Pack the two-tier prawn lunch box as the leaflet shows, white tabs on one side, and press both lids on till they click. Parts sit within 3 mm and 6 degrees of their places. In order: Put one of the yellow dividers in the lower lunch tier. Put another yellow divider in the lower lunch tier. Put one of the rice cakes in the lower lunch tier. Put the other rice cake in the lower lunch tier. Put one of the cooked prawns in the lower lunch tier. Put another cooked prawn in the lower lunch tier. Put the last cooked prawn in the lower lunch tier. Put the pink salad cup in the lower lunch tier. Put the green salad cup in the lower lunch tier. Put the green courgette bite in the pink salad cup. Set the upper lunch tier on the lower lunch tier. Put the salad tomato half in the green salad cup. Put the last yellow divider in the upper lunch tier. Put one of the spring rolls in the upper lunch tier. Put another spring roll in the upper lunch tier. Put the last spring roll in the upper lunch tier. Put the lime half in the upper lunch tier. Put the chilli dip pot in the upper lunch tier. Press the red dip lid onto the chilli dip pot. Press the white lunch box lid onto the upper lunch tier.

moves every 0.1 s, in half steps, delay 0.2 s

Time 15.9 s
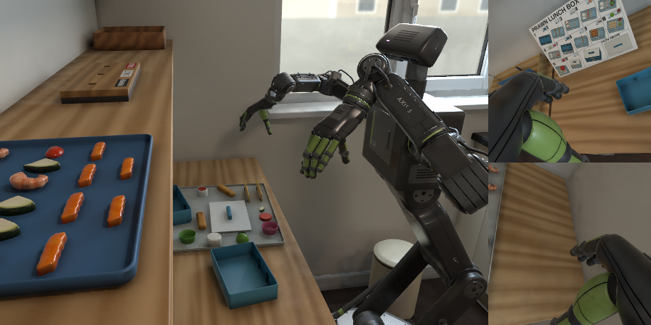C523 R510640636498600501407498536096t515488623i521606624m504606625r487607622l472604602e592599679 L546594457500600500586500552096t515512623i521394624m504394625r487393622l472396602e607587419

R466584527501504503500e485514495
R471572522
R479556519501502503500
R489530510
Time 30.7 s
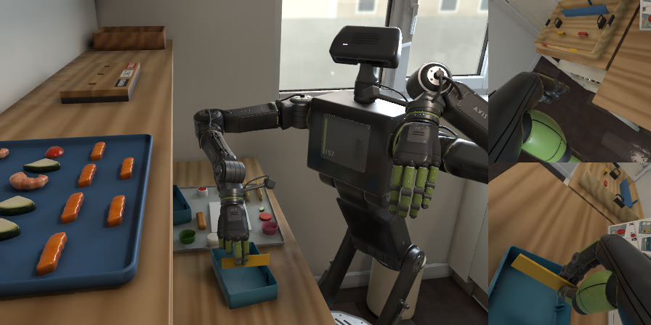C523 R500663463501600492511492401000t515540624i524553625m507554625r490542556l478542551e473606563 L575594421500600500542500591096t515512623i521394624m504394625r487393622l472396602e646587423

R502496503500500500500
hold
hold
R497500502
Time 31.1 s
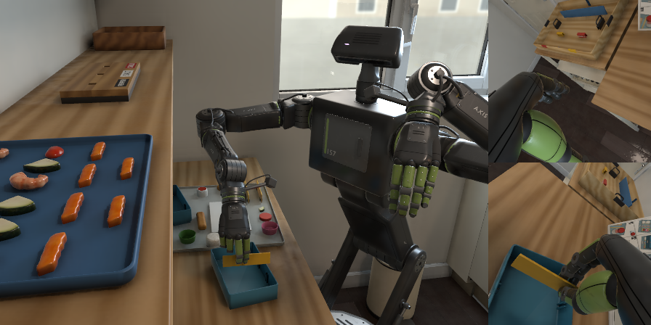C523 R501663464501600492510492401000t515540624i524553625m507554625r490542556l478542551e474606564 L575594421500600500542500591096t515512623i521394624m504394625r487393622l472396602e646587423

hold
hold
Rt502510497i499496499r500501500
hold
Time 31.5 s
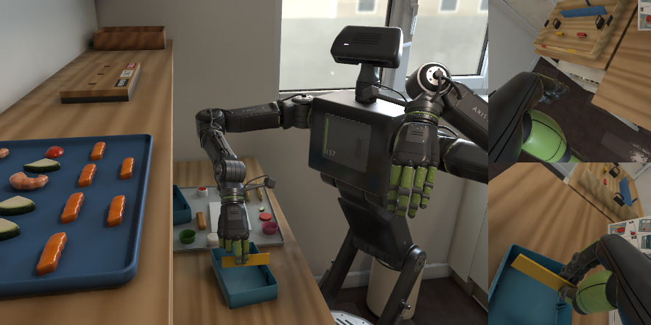C523 R500663464501600492510492401000t515540624i524553625m507554625r490542556l478542551e474606564 L575594421500600500542500591096t515512623i521394624m504394625r487393622l472396602e646587423

hold
hold
R500518504
R500534504
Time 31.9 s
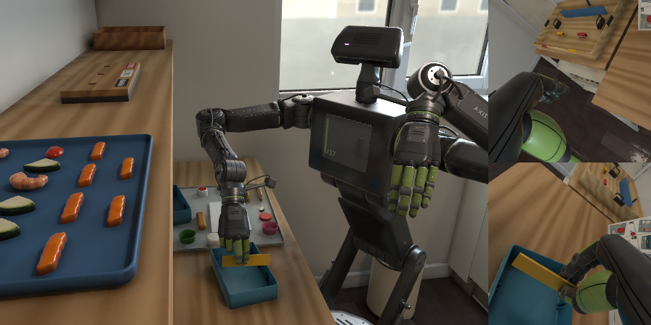C523 R501663464501600492510492401000t515540624i524554626m507554625r490543556l478542551e474606564 L575594421500600500542500591096t515512623i521394624m504394625r487393622l472396602e646587423

R500524504
hold
R501498502
hold
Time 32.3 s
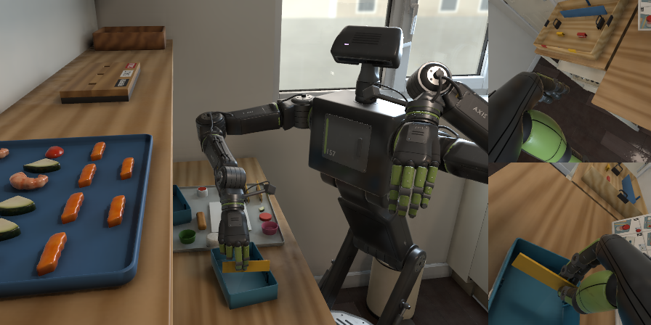C523 R500668464501600492510492401000t515540624i524554626m507554625r490543556l478542551e475609564 L575594421500600500542500591096t515512623i521394624m504394625r487393622l472396602e646587423

R500500504
R496504509498498497500
R496508512497496495500
R496512509498496497500
R499514506499494498500
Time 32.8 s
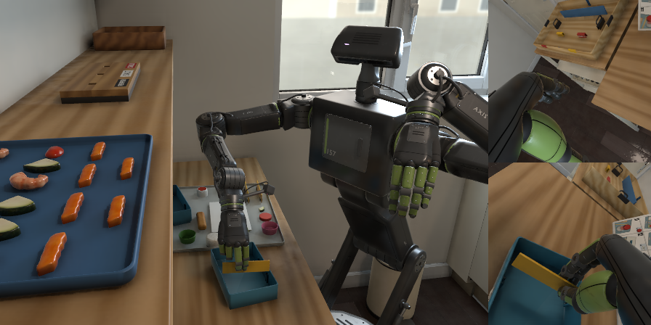C523 R500669465502600491511491401000t515540624i524554626m507554625r490543556l478542551e474609565 L575594421500600500542500591096t515512623i521394624m504394625r487393622l472396602e646587423

R500510500500488500500i499495498m499497499
R502504499500480500500
R502502499500476500500
R500502500500478500500
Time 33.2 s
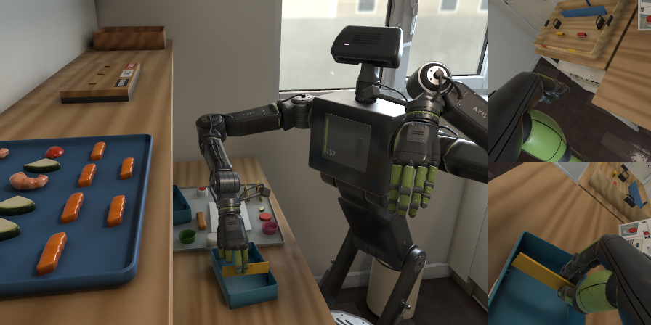C523 R500671465504600491518491402000t515540624i524553626m506554625r490543556l478542551e475611566 L575594421500600500542500591096t515512623i521394624m504394625r487393622l472396602e646587423

R501500502500486500500
hold
hold
R499502503498504504500
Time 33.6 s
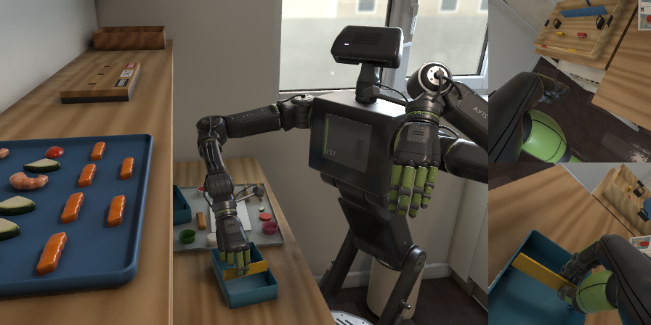C523 R500672465505600492531491405000t515540624i525553626m506554625r490543556l478542551e475612564 L575594421500600500542500591096t515512623i521394624m504394625r487393622l472396602e646587423

R502504503497506507500e499490498
R500504504499504506500
R499504503
R499506503
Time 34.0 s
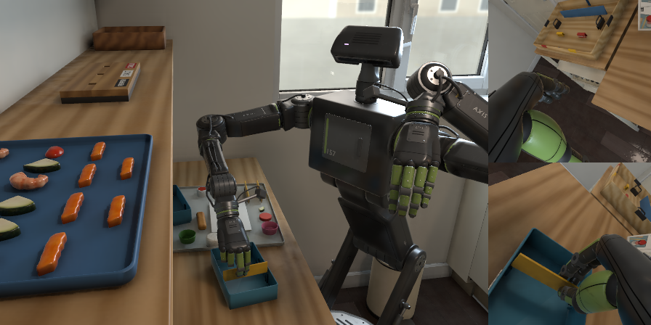C523 R500673465502600491529491405000t515540624i525553626m506554625r490543556l478542551e475611564 L575594421500600500542500591096t515512623i521394624m504394625r487393622l472396602e646587423

R499506503
hold
hold
hold
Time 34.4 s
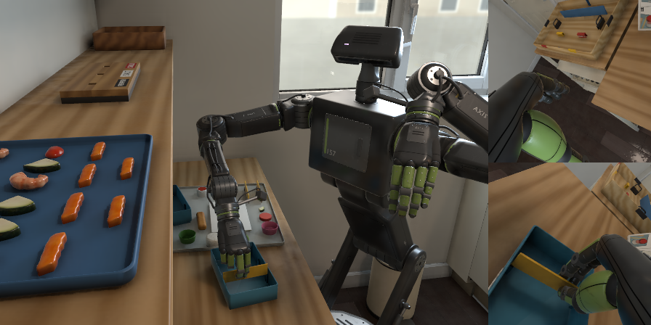C523 R500675465502600491529491405000t515540624i525553626m506554625r490543556l478542551e475612564 L575594421500600500542500591096t515512623i521394624m504394625r487393622l472396602e646587423

R499506503
R499516503
R501520502
R499518503
R500516504
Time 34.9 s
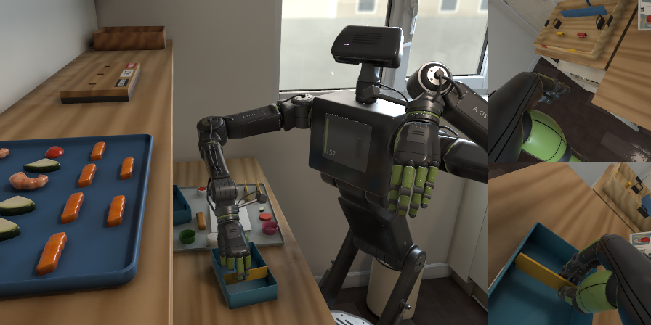C523 R500678465502600491529491405000t515540624i525553626m506554625r490543556l478542551e475614564 L575594421500600500542500591096t515512623i521394624m504394625r487393622l472396602e646587423

R500516504
hold
hold
R499500503
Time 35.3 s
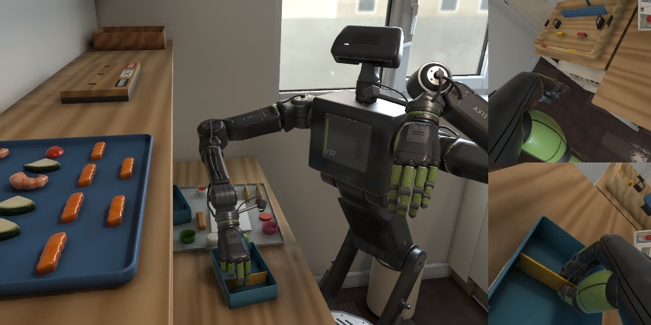C523 R500681465502600491529491405000t515540624i525554626m506554625r490543556l478542551e476615564 L575594421500600500542500591096t515512623i521394624m504394625r487393622l472396602e646587423

hold
Rt500507498i499496499m500497499
Rt500502499i500499499m500499499
Rt500499500i500501500m500501500
Rt500497500i500503500m500503500
Rt500495500i500505500m500505500
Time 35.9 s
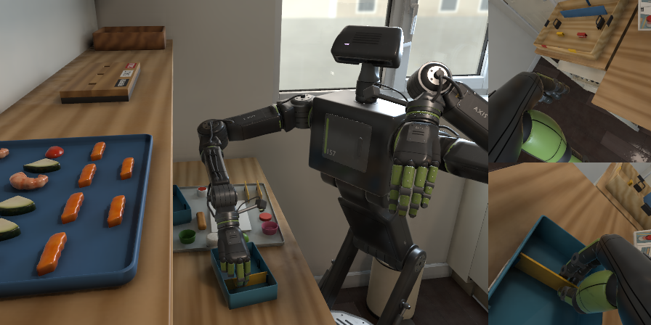C523 R500681465502600491529491405001t515539624i525554626m506555625r490543556l478542551e476615563 L575594421500600500542500591096t515512623i521394624m504394625r487393622l472396602e646587423

Rt500493500i499507500m500506500r500499502l500499504
Rt500496500i499505500m500504500r500498506l500499503
Rt500498500i499502500m500501500r500499504l501498506
Rl500499503
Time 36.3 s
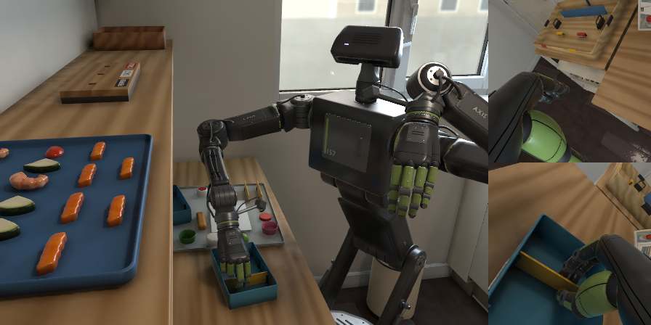C523 R500681465502600491529491405012t515534624i524560626m506561625r490542558l478541553e476616563 L575594421500600500542500591096t515512623i521394624m504394625r487393622l472396602e646587423

Rr500500502l500500503
Rl500500502
Rr500500502
Rr500500502
R502494503r500500502l501500501
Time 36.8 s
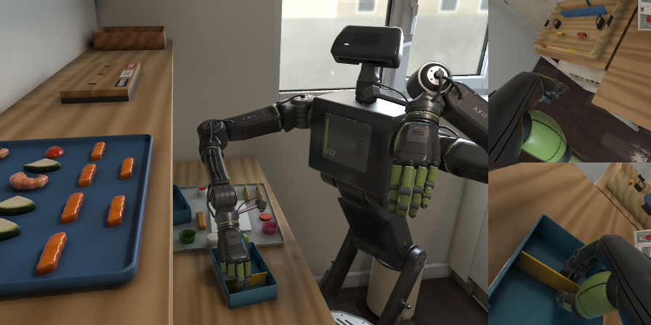C523 R500681465502600491529491405013t515533624i524561626m506561625r490541563l478539558e476615563 L575594421500600500542500591096t515512623i521394624m504394625r487393622l472396602e646587423

R502470503
R499442503t500498500i500501500m500502500r500499501
R500424504r500499501l500500501e493460507
R501422516500496500500r500499501e491454513
R501446549500484500500
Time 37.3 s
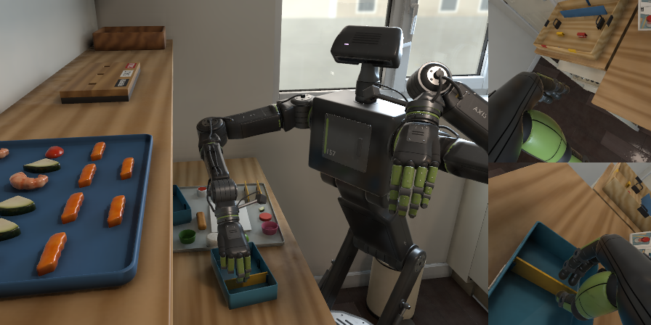C523 R500673465502600491529491405015t515532624i524561626m506562625r490541565l479539559e475610565 L575594421500600500542500591096t515512623i521394624m504394625r487393622l472396602e646587423

R500480585503472501500
R499496603503466501500
R498502605502466499500
R500504604502466499500
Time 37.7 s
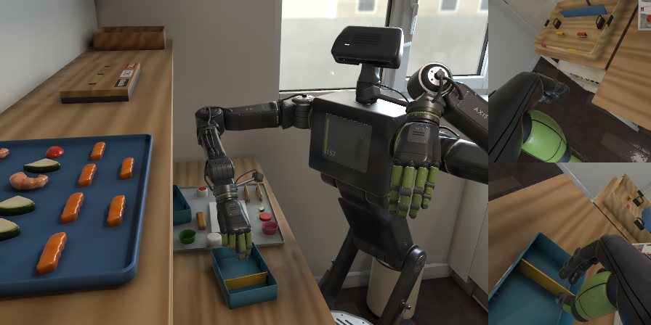C523 R500664477502600492542492410017t515531624i524562626m506563625r490540566l479539560e472607578 L575594421500600500542500591096t515512623i521394624m504394625r487393622l472396602e646587423

R501504603504464500500
R500502604504464500500e509500575
R500504604503464501500e513496572
R500504604503464501500
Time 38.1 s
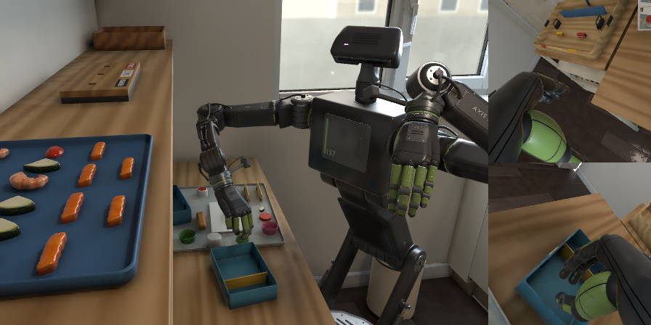C523 R500664497503600493561493421017t515531624i524562626m506563625r490540566l479539560e473609591 L575594422500600500542500591096t515512623i521394624m504394625r487393622l472396602e646588423

R500504604503466501500
R500502604503466501500
R501502606503464501500
R500504604503464501500
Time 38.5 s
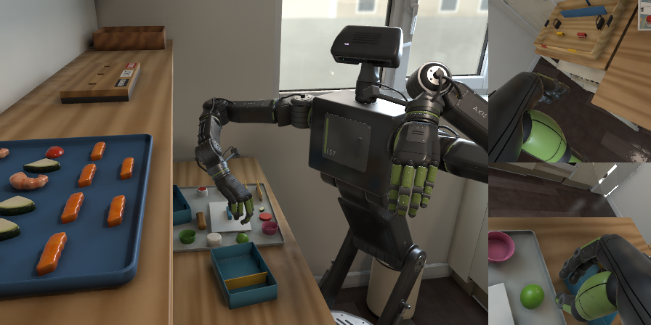C523 R499665522503600496581495442017t515531624i524562626m506563625r490540566l479539560e478608611 L575594421500600500542500591096t515512623i521394624m504394625r487393622l472396602e646587423

R500504604504466502500
R500504604502466503500
R500504604501464502500
R500504604503464501500
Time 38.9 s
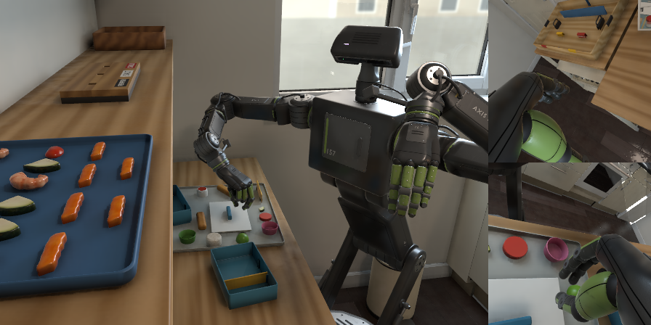C523 R499666545502600498594497465017t515531624i524562626m506563625r490540566l479539560e485606625 L575594422500600500542500591096t515512623i521394624m504394625r487393622l472396602e646587423

R500502604504466502500
R500502604502466503500
R500504602501466502500
R500502590503470501500
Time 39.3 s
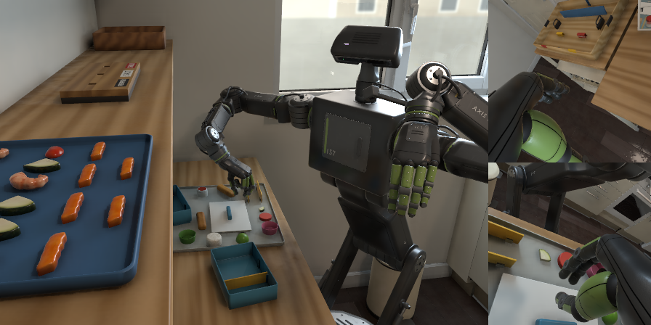C523 R499666567501600499600499490017t515531624i524562626m506563625r490540566l479539560e495602637 L575594422500600500542500591096t515512623i521394624m504394625r487393622l472396602e646587423

R501502573503476501500
R502502541501486502500
R501500513
hold
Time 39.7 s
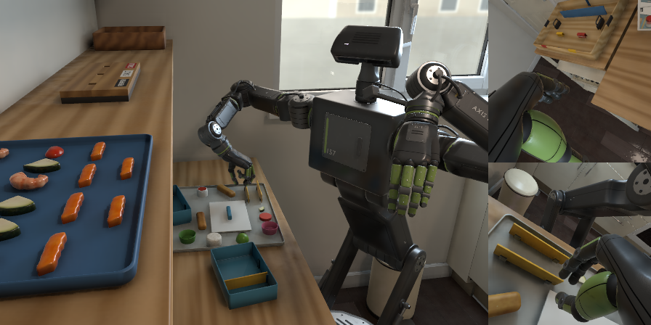C523 R499667584500600499599500510017t515531624i524562626m506563625r490540566l479539560e502599644 L575594422500600500542500591096t515512623i521394624m504394625r487393622l472396602e646587423

hold
hold
hold
R515518516502498499500
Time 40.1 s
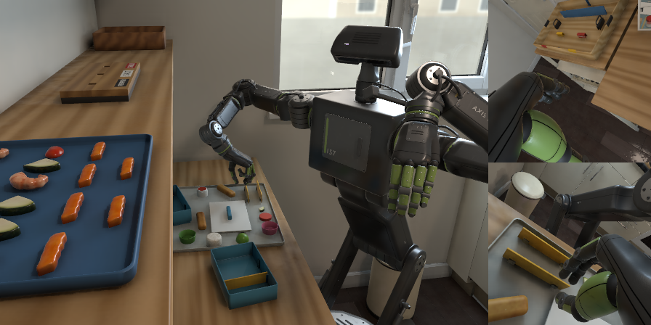C523 R499667585500600499599500511017t515531624i524562626m506563625r490540566l479539560e502599644 L575594422500600500542500591096t515512623i521394624m504394625r487393622l472396602e646587423

R529536527
R528546525500498500500
R519548519
R511540510501498502500
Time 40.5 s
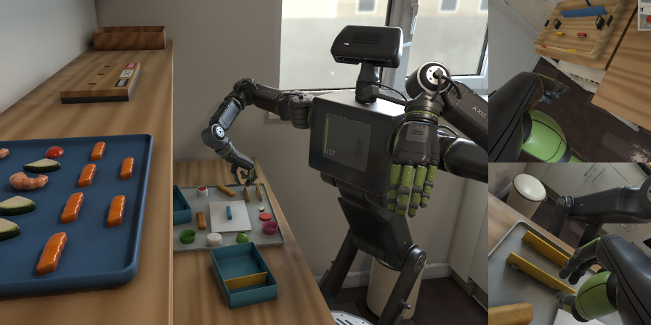C523 R502671588501600500599499512017t515531624i524562626m506563625r490540566l479539560e504599645 L575594422500600500542500591096t515512623i521394624m504394625r487393622l472396602e646587423

R504528502
R500514500
R500504500
hold
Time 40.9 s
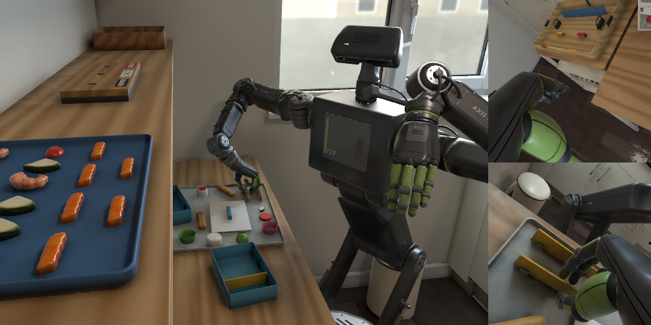C523 R504680590500600500599500513017t515531624i524562626m506563625r490540566l479539560e503599644 L575594422500600500542500591096t515512623i521394624m504394625r487393622l472396602e646587423

Rt500505500i500494500m500495500
hold
Rt500505500i500494500m500495500
Rt500505500i500494500m500495500
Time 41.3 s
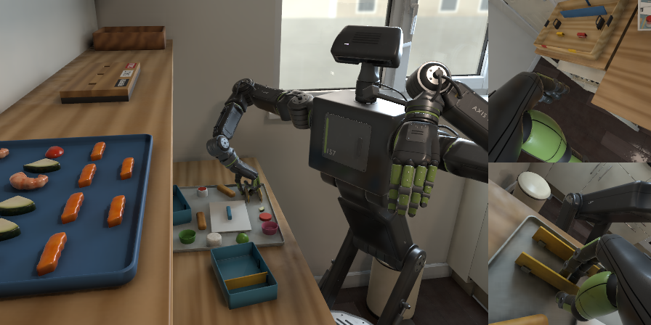C523 R504681590500600501599500513012t515533624i524559626m506560625r490540566l479539560e503599644 L575594422500600500542500591096t515512623i521394624m504394625r487393622l472396602e646587423

Rt500504500i500494500m500495500
Rt500504500i500498499m500495500
Rt500501500i499496499m500499500
Rt501507497i498493497m500497498r500500499l500500499
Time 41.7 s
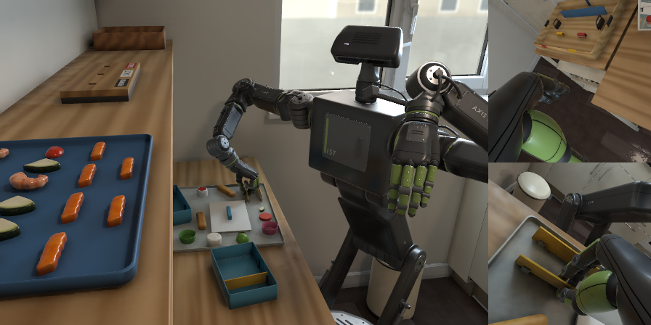C523 R504681590500600501599500513001t515538625i524554627m506554626r490540566l479539560e503599644 L575594422500600500542500591096t515512623i521394624m504394625r487393622l472396602e646587423

Rt501514495i498492497m500495497r500500497l500500497
Rt502518493i498491496m500493496l501500497
Rr500500497
Rt502516494m499495497r500500497l501501498
R498490501t501514495i498493497m499496498l500500498
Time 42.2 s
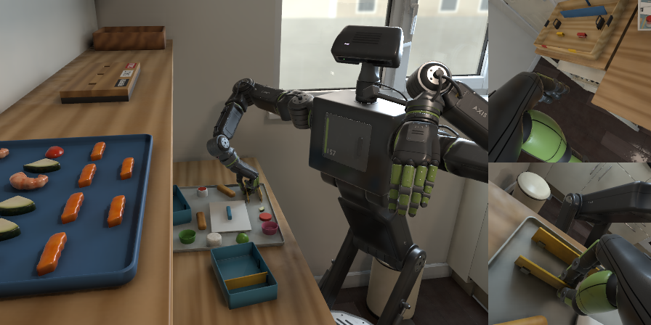C523 R504681590500600501599500513000t515539624i524551626m507552625r490540563l479539557e503599644 L575594422500600500542500591096t515512623i521394624m504394625r487393622l472396602e646587423

R498480501t501513495i498494497m499497498r500500497l500500498e508500509
R499464498t501512496m500498499r500500497l500500498e513498513
R500452500i499495498l500501498e516496514
R502448499t502512496r500501498l500501498e516496514
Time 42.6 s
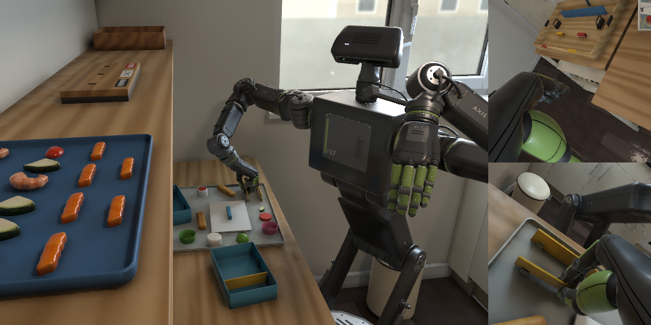C523 R504678590500600500599500513000t515538624i524551626m506552624r490540560l479540555e504599645 L575594422500600500542500591096t515512623i521394624m504394625r487393622l472396602e646588423

R502452499499500498500t503511496i500498499m499495498l500501498
R502470499
Rr499501499
Rm500496498l500501499
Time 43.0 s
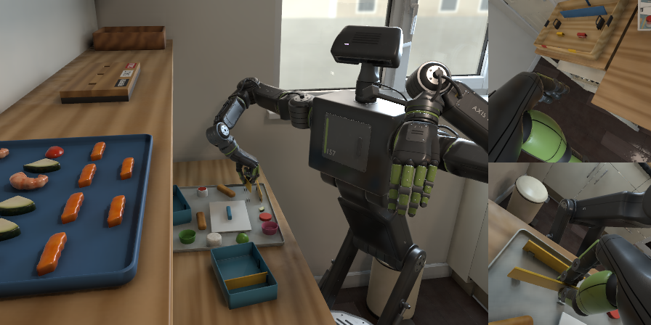C523 R504668590500600500599500513000t514538624i524550625m506554625r491541558l479541552e507598647 L575594422500600500542500591096t515512623i521394624m504394625r487393622l472396602e646587423

Rr499501499
Ri499499499r500502499
R501498502
R500494488500504500500
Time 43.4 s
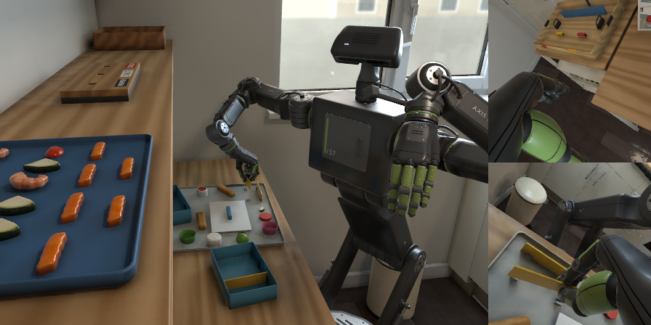C523 R504667590500600500599500513000t514538624i524550625m506554625r490542556l478542551e507598647 L575594422500600500542500591096t515512623i521394624m504394625r487393622l472396602e646587423

R497486466500512500500
R496486438500522500500
R494492416500530500500
R493494403500536500500
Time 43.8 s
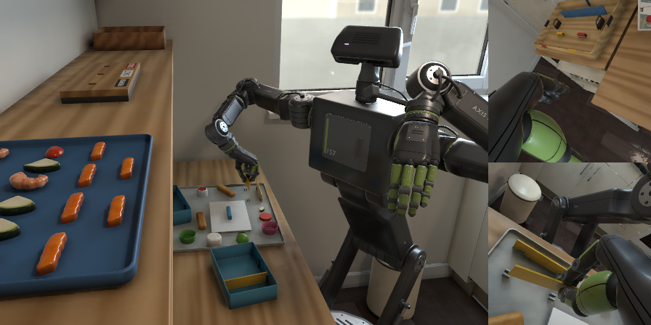C523 R504665583500600500600500504000t514538624i523550625m506554625r490543556l478542551e503600645 L575594422500600500542500591096t515512623i521394624m504394625r487393622l472396602e646587423

R492496398498538501500
R494496397498536501500
R495496399497536499500
R493496400497538499500
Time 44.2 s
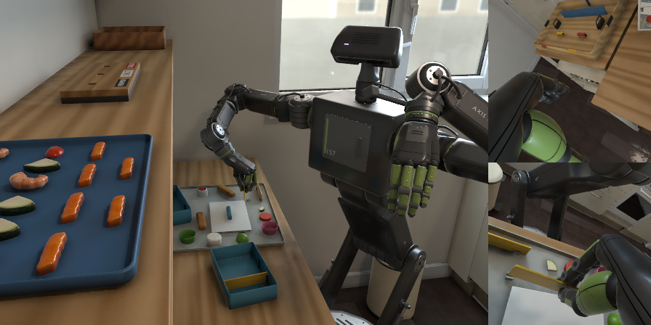C523 R502665561500600500597500477000t514538624i523550625m506554625r490543556l478542551e492603634 L575594422500600500542500591096t515512623i521394624m504394625r487393622l472396602e646587423

R493496400498538501500
R493496400498538501500e464506443
R493496400498538501500
R493496400498536501500
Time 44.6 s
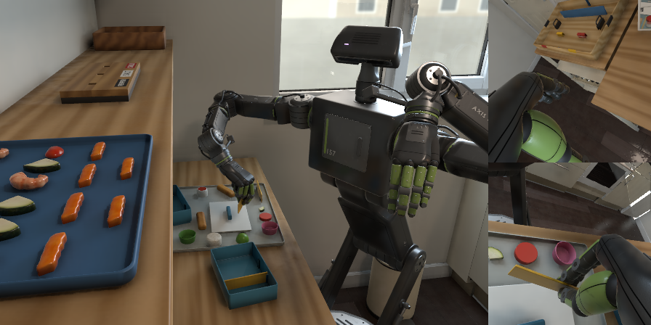C523 R501665541501600500589499454000t514538624i523550625m506554625r490543556l478542551e485606624 L575594422500600500542500591096t515512623i521394624m504394625r487393622l472396602e646587423

R493496400497536502500
R493496400497538502500
R493496400497538502500
R493498400498538501500e480496427
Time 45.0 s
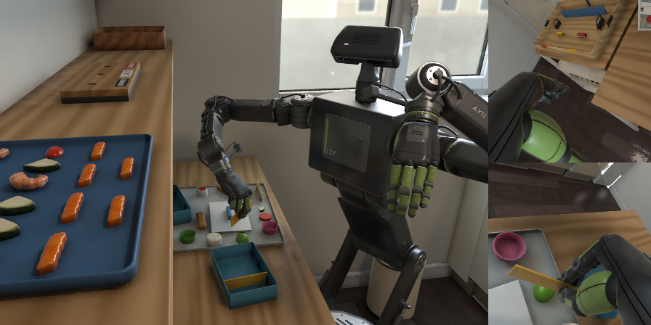C523 R499664516501600499570499429000t514538624i523550625m506554625r490543556l478542551e476608606 L575594421500600500542500591096t515512623i521394624m504394625r487393622l472396602e646587423

R492498401498538501500t504511497
R492496401497536502500
R492496401498536504500
R493506414498532504500
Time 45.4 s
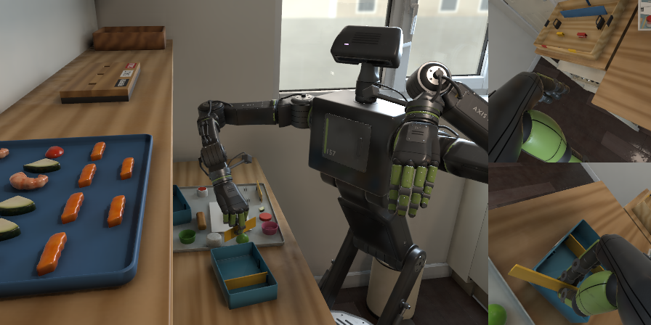C523 R497664494500600499548499412000t515538624i523550625m506554625r490543556l478542551e473607589 L575594421500600500542500591096t515512623i521394624m504394625r487393622l472396602e646587423

R495520439497524502500
R497524469498514501500
R499512491
hold
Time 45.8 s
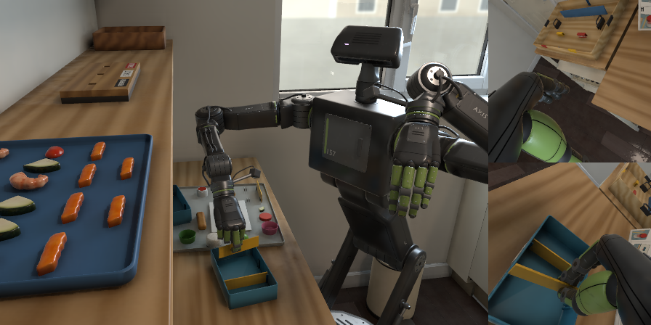C523 R496667480500600499531499405000t515538624i523550626m506554625r490543556l478542551e473608576 L575594421500600500542500591096t515512623i521394624m504394625r487393622l472396602e646587423

R499498503
hold
R498504501i500499499m500495497
R497510499500496500500
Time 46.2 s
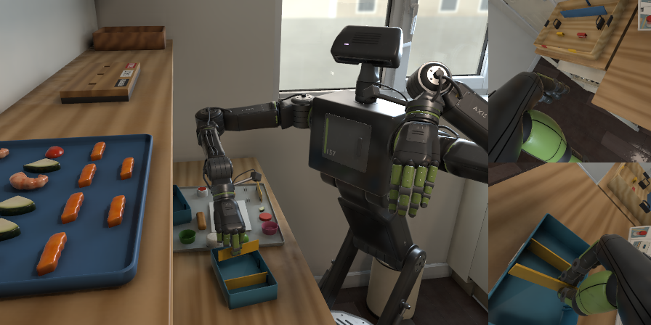C523 R496668479499600498531499405000t515538624i523550626m506554625r490543556l478542551e473609576 L575594421500600500542500591096t515512623i521394624m504394625r487393622l472396602e646587423

R499514498502496499500
R500514500e500498493
R500512504500508500500e500500500
R499506506498518501500e500502504
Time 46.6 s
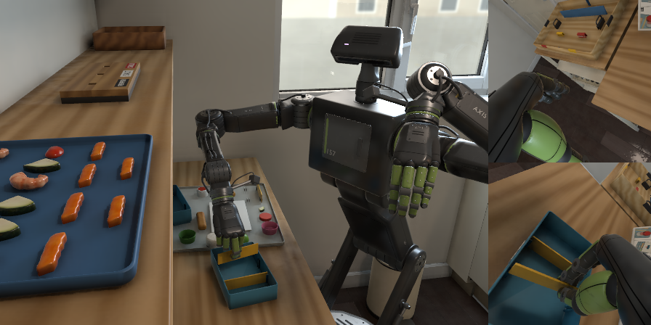C523 R496670479500600499533499406000t515538624i524550626m507553625r490543556l478542551e473610575 L575594421500600500542500591096t515512623i521394624m504394625r487393622l472396602e646587423

R499504506500522500500
R499502506500522500500
R499502506500518500500
hold
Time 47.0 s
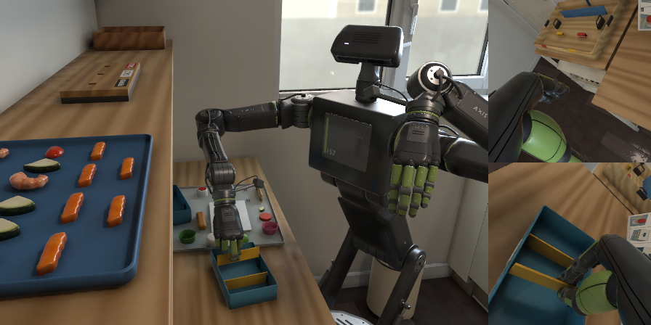C523 R496672479500600499518499402000t515538624i524550626m507553625r490543556l478542551e473610576 L575594421500600500542500591096t515512623i521394624m504394625r487393622l472396602e647587423

hold
hold
R498502501500498500500
R498506501501498497500
R499508503
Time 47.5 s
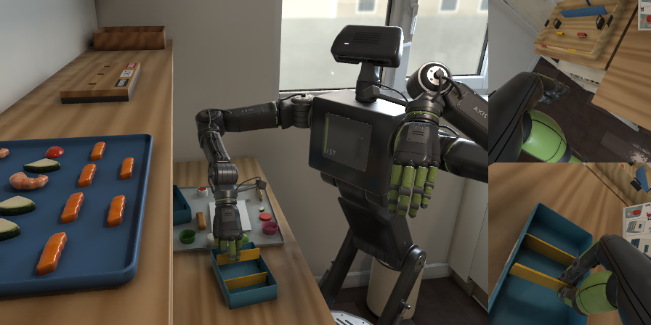C523 R496672479500600499515499401000t515538624i524550626m507553625r490543556l478542551e473610576 L575594421500600500542500591096t515512623i521394624m504394625r487393622l472396602e647587423

R501508502
hold
hold
Rt503512496i500499499m499496498
